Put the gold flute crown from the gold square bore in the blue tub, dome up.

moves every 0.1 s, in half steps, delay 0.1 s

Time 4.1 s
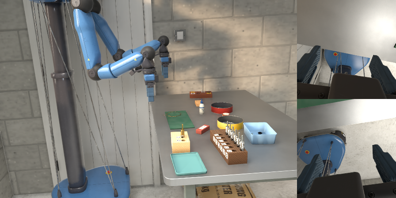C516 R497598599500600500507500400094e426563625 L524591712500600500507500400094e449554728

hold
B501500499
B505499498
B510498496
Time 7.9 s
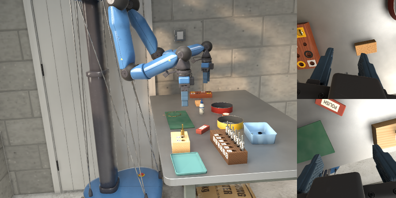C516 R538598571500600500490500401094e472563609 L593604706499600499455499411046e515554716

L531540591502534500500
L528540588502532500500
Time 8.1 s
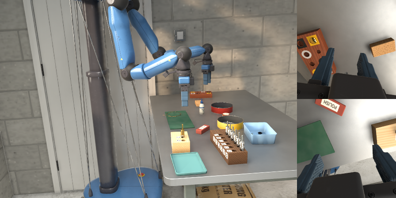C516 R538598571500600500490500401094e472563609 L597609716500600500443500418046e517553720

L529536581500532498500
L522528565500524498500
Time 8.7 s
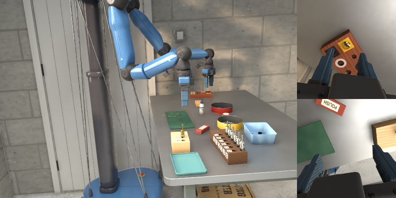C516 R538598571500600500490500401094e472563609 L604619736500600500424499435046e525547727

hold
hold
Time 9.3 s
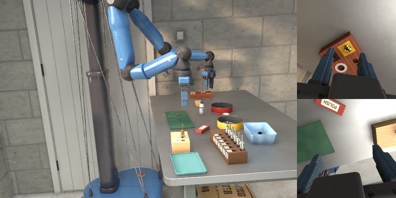C516 R538598571500600500490500401094e472563609 L604625736500600500423500436042e527546727

L500520500
L498512500
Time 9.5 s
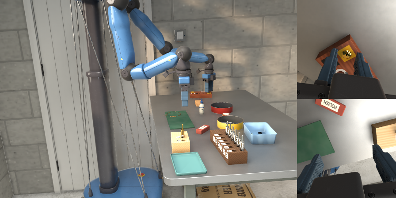C516 R538598571500600500490500401094e472563609 L604629736500600500423500436034e528545727

L500506500
hold
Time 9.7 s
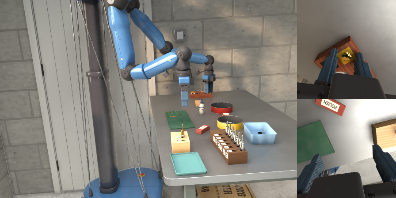C516 R538598571500600500490500401094e472563609 L604630736500600500423500436034e529545728

hold
L500498500500500500466
hold
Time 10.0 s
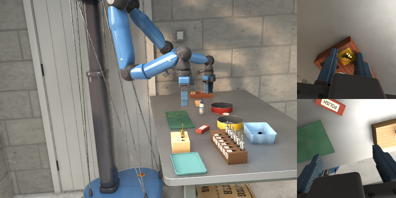C516 R538598571500600500490500401094e472563609 L604631736500600500423500436034e529545728

hold
hold
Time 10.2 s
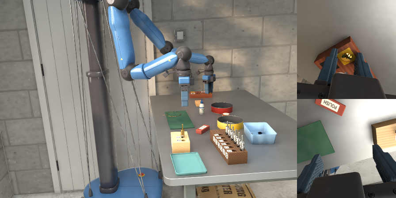C516 R538598571500600500490500401094e472563609 L604630736500600500423500436030e529545728

hold
hold
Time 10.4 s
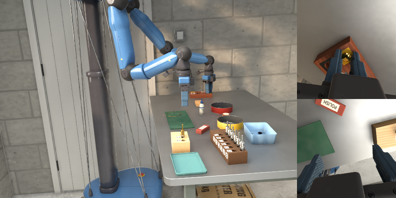C516 R538598571500600500490500401094e472563609 L604630736500600500423500436019e529545728

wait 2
L500484500
L499464502
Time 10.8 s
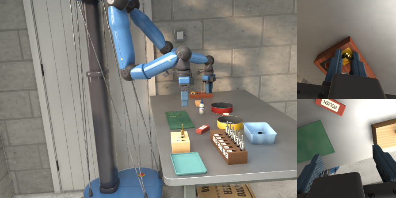C516 R538598571500600500490500401094e472563609 L604630736500600500423500436019e529545728

L493444512
L486436526
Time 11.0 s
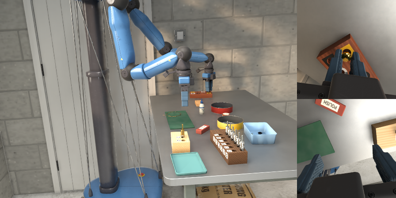C516 R538598571500600500490500401094e472563609 L604625736500600500423500436019e527546727

L476452551
L467478572
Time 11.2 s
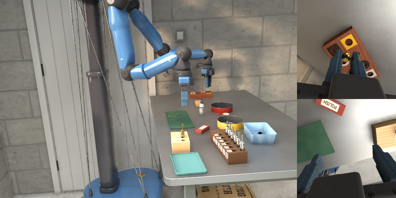C516 R538598571500600500490500401094e472563609 L602618740501600500423501436019e524548728

L469496567
L481500548
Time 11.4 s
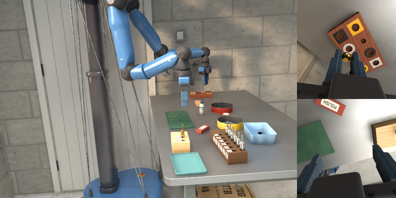C516 R538598571500600500490500401094e472563609 L598617748501600499423500436019e521550731

L489502523
hold
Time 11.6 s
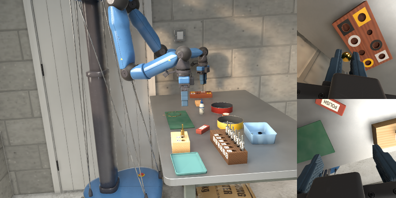C516 R538598571500600500490500401094e472563609 L597617753500600499423500436019e520550733

L500500500
L500498500
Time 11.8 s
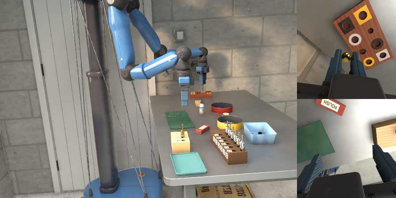C516 R538598571500600500490500401094e472563609 L597617753500600500423500436019e519550733

hold
hold
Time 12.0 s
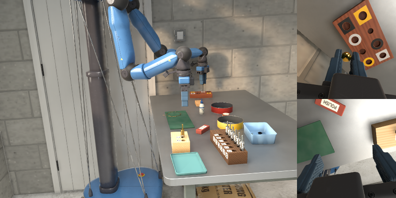C516 R538598571500600500490500401094e472563609 L597617753500600500423500436019e519550733

B501498497
B504493490
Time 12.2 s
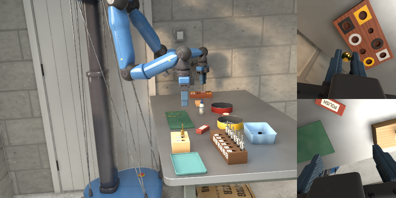C516 R538598571500600500490500401094e472563609 L597617753500600500423500436019e519550733

R500500498 B509485479
B514476467
